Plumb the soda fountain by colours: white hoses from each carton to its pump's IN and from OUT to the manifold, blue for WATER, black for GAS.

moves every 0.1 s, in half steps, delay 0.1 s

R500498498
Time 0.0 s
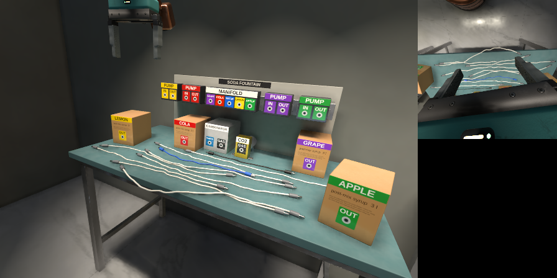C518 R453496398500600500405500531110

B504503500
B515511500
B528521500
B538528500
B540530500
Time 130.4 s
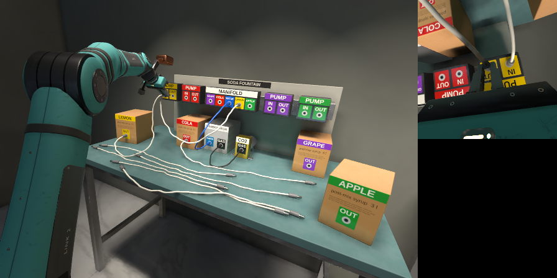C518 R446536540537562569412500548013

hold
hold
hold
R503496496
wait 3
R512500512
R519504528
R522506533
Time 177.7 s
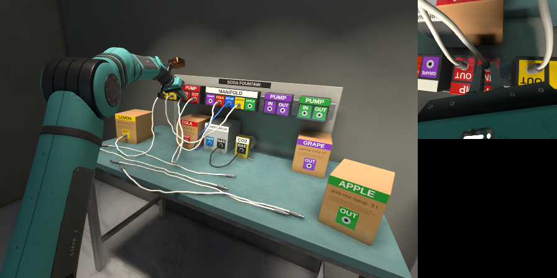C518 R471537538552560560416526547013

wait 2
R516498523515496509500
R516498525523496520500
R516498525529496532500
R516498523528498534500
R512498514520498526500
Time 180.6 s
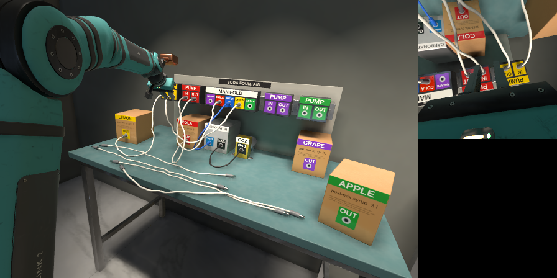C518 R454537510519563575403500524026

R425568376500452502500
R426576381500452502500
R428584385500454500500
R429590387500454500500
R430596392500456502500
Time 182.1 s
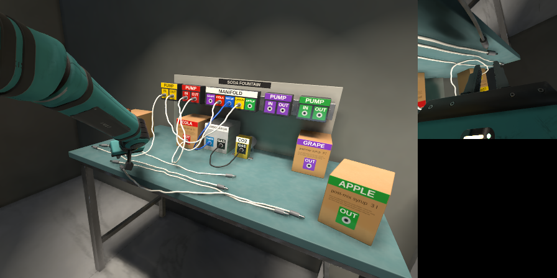C518 R417589452455563564418501442026

hold
hold
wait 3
R498498500
hold
hold
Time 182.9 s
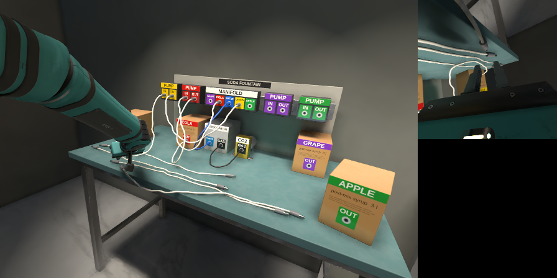C518 R417590452454563563419500441026

R500498498
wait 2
R498512502
R495528503498498500500
R493546507
R493556507
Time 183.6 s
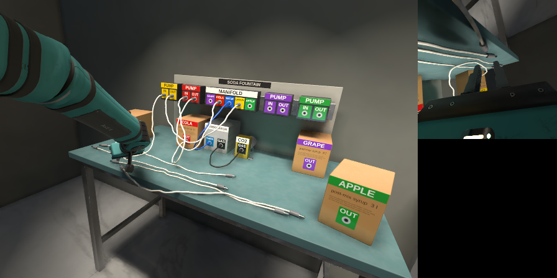C518 R416593453454563562420500441026

R495552503500498500500
R498544502
R500526500
hold
hold
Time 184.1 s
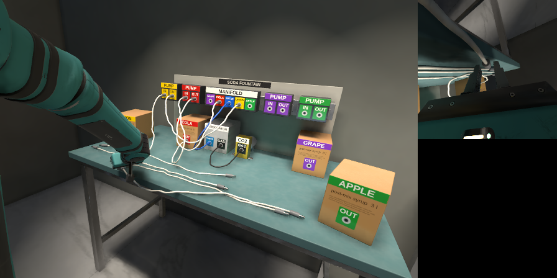C518 R415602454453563562420499440026

hold
R500498498500500500474
hold
hold
hold
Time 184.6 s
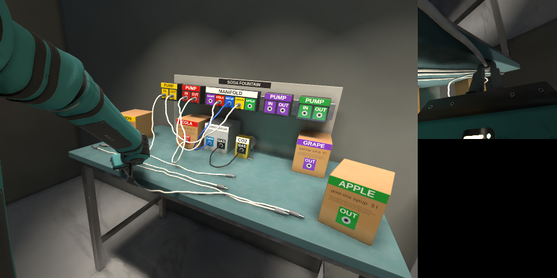C518 R415603454453563562420500440013

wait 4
R500494498
R500478498
R500454498
R509420496502502498500
R519390495502504500500
R536366492502508500500
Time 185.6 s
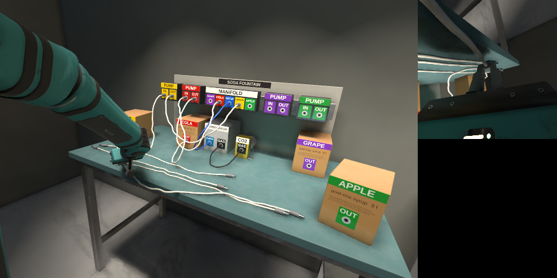C518 R416595454453563562420500440013

R550356491500512500500
R565352490500516500500
R577354490500520500500
R597368493500524500500
R614382497500528498500
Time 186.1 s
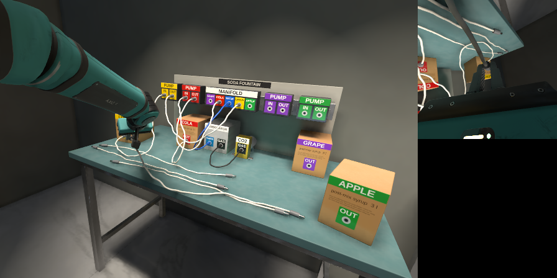C518 R428565452459563566414499448013

R631404504500532498500
R646422511500534498500
R656444516500536498500
R663456522500538498500
R665466522502540498500
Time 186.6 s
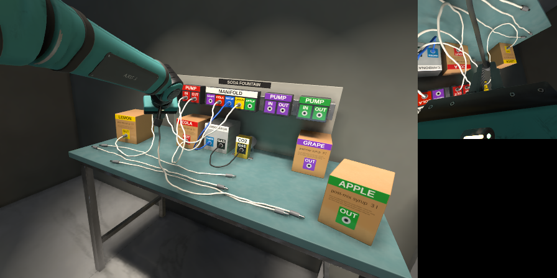C518 R460547454478563574404500472013

R666472524502540498500
R668474525502540498500
R668476525500540498500
R668476525500540498500
R668474527500540498500
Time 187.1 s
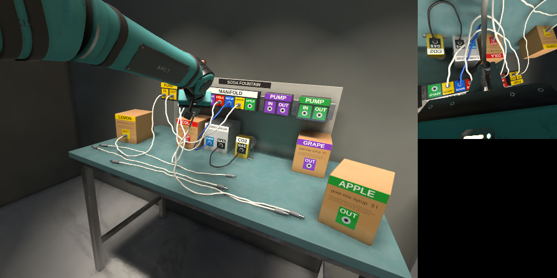C518 R495541459500563578400500500013

R668474527500538498500
R668476529500538498500
R666476526500538498500
R666476528500538498500
R665480530500538498500
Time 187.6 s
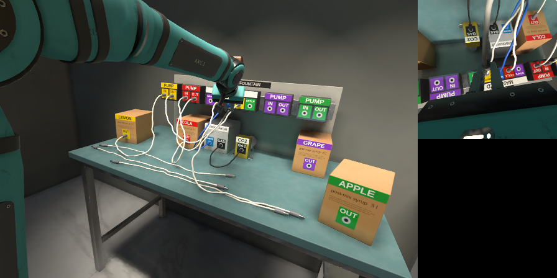C518 R530536465520563575404500527013

R663484534500536498500
R650492538500532498500
R631498540500524498500
R601506539500516498500
R569510533
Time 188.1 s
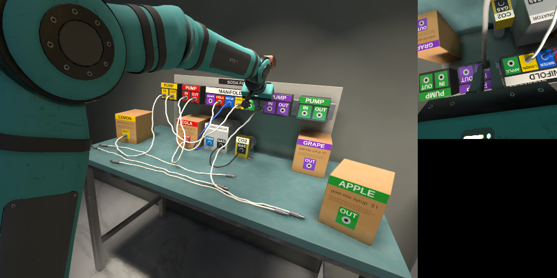C518 R558534472535563569411500545013

R536508523
hold
hold
hold
hold
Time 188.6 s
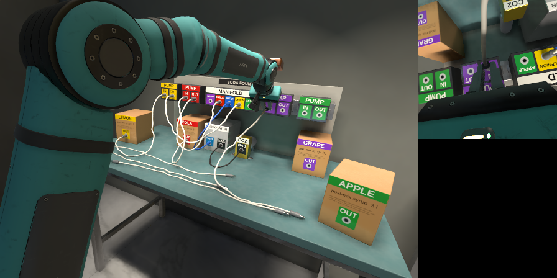C518 R565536475537563568412500547013

hold
R496498499
hold
R494498499
hold
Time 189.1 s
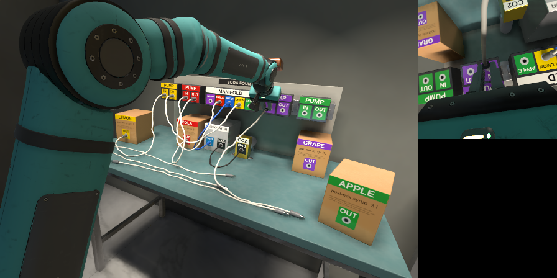C518 R565536476537563568412500547013

hold
hold
hold
hold
R500496502
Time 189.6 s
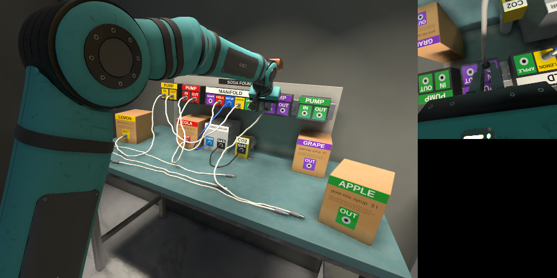C518 R565536476537563568412500547013

R507500516500502500500
R515504529
R517504532
R513500527
R509496518502500498500
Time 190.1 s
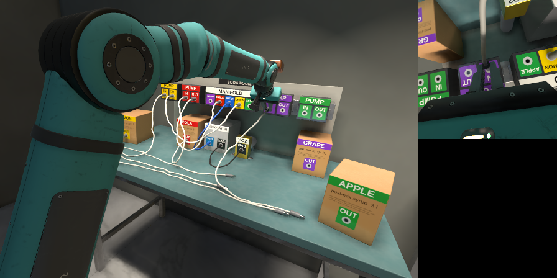C518 R568537480537563568412500548013

R507496518504500499500
R508498522505500497500
R511498526505500495500
R513498529499500484500
R513498527493500470500
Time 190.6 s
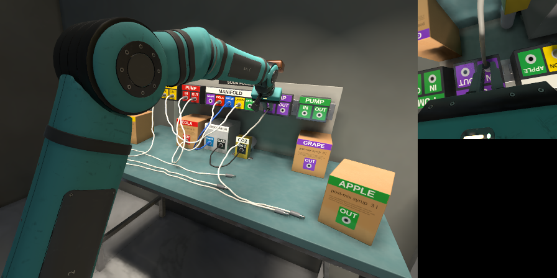C518 R570537484539562568412502548013

R512498525489502461500
R512498525487500459500
R512500525493500470500
hold
R512500525
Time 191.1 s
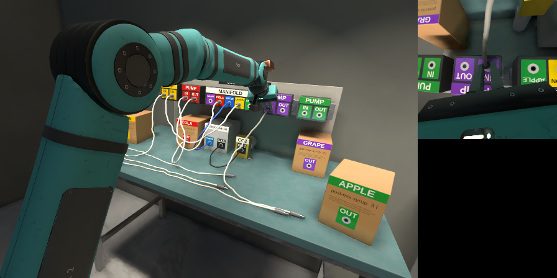C518 R570537484551560561415525547013

hold
hold
hold
R514500525513498506500
R514500525521498520500
R514500525527498531500
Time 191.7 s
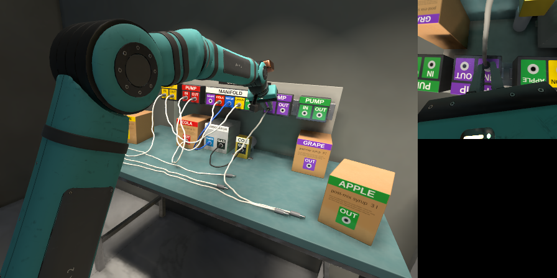C518 R570537484548561563414520547013

R514498523528500534500
R509498516520500524500
R503496507510500514500
R498496500501500506500
R493496493497500504500
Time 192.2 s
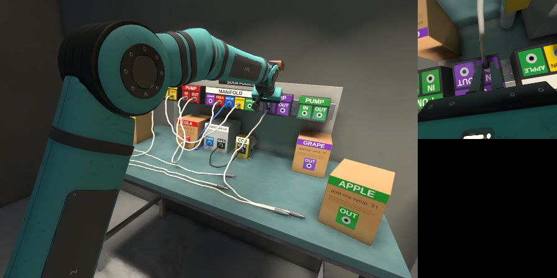C518 R570537484537563569412500548013

R495496495498500502500
R498496500500500500500
R498496502
hold
hold
R498496500500500500513
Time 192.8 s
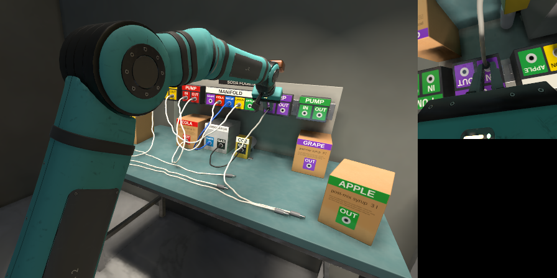C518 R570537484537563568412500548013

hold
hold
hold
R492492488
R483486472
R472480444500504498500
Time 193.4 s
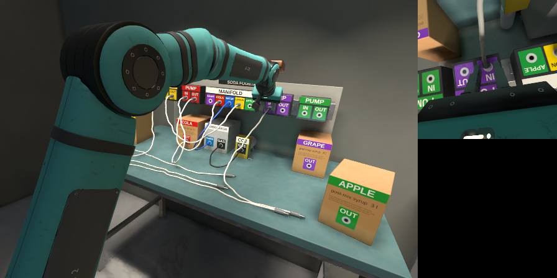C518 R570537484537563568412500548026

R461476412500510498500
R459490381500522500500
R465512357500536500500
R479540350500550500500
R492562356498560500500
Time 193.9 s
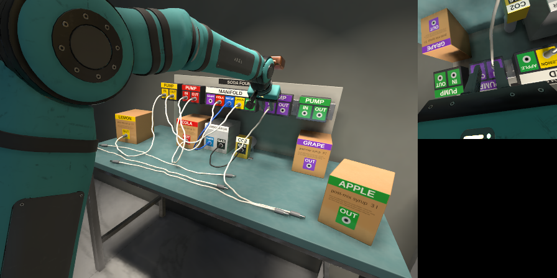C518 R563536462546563563420500559026

R503576362498566500500
R510586368498572500500
R514590366498574500500
R516592367498576500500
R519592365498576498500
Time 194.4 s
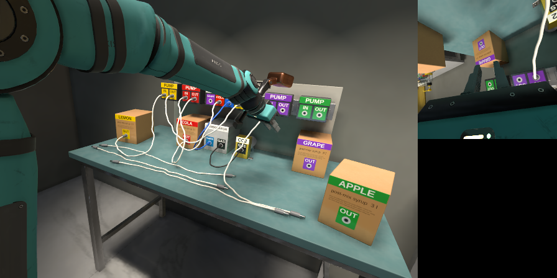C518 R564553434569563534456499590026

R521592366498576498500
R521592366498576498500
R520594367498576500500
R521594374498574500500
R519592388498570500500
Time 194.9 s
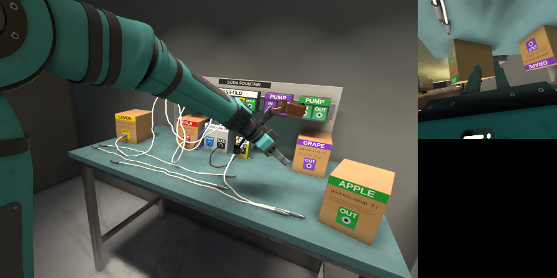C518 R568573406577563494508499600026

R515586407498562500500
R510574437498548500500
R505558462498532502500
R501532484498518502500
hold
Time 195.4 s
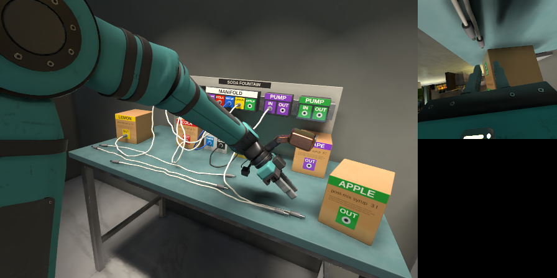C518 R571589391570563467543499590026

R498500498
hold
hold
R503512496500502500494
R507526495
R511546494500504500500
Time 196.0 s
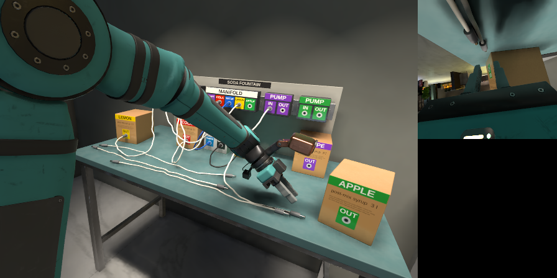C518 R571591390569563465546500589026

R511556494498504500500
R509554494
R505544495500504498500
R501526496
hold
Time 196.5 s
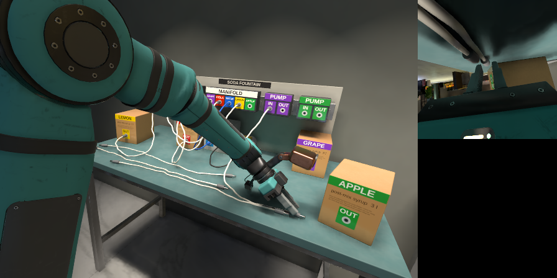C518 R574601390568563463548500588020

R496500499500500500500
hold
R498498500
hold
hold
hold
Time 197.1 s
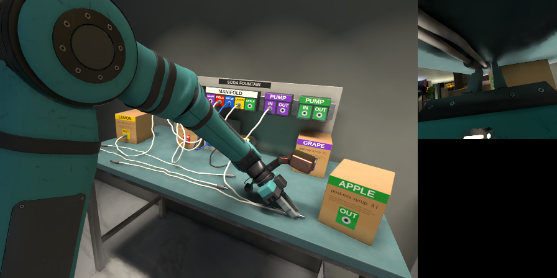C518 R574603389568563462548500587020

hold
hold
hold
R498494498
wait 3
R498498500
hold
R498498500500500500480
hold
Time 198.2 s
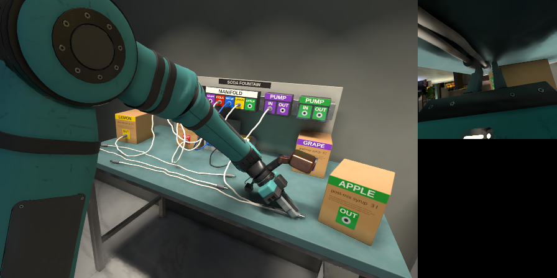C518 R574603389568563462548500587020

hold
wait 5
R498494500
R498476500500498500500
R501454504500494500500
R509428518500482500500
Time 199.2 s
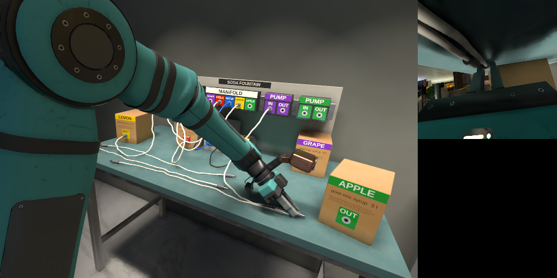C518 R574601390568563462548500588013

R522412537500466500500
R535414555500448498500
R543424567502436498500
R547442576502430498500
R551452578502426498500
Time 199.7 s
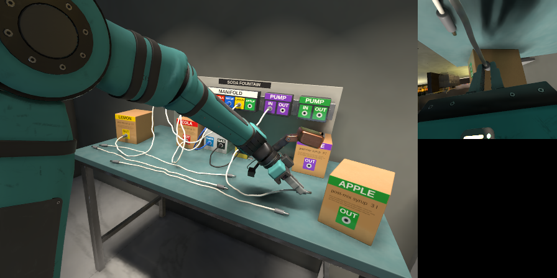C518 R580586399576563484520501598013

R551466578502426498500
R551476576502426498500
R548488572502432500500
R543496567502438500500
R538502558502444500500
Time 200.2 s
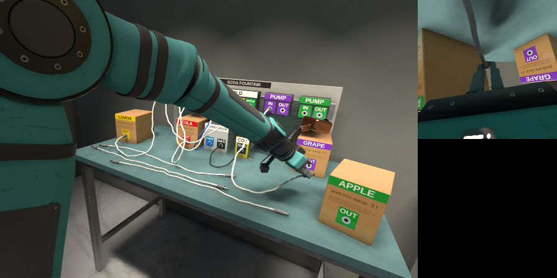C518 R591581415574564523469501595013

R533504551502452498500
R531508542502458498500
R528510538502464498500
R524510535502468498500
R524512535500470498500
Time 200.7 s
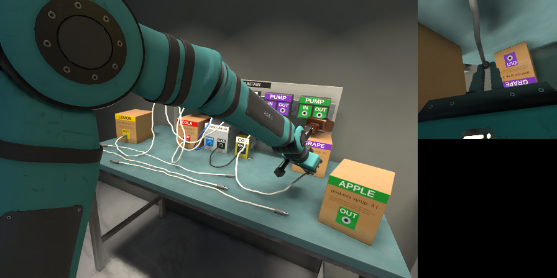C518 R598583425562563546440500580013

R524512537500470500500
R525514539500468500500
R525516543502464500500
R528520556502460498500
R535528576502456498500
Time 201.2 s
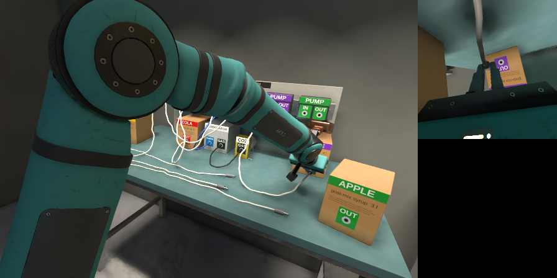C518 R603586433550563559424500565013

R531530585502462500500
R520528577502476500500
R509514552502488500500
hold
R499498508
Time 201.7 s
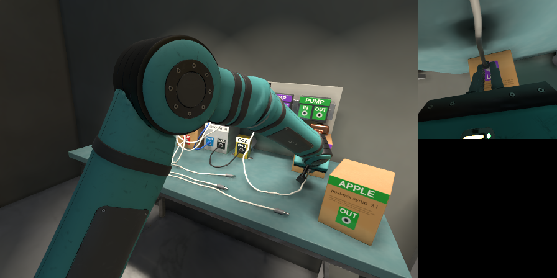C518 R609592448537563568412500548013

R498498500
hold
hold
R504498511
R510500524
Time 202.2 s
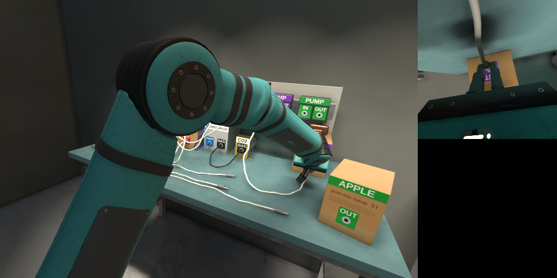C518 R609592449537563568412500548013

R516502535
R518502536
R515500529
R512496523
R509496520500500498500
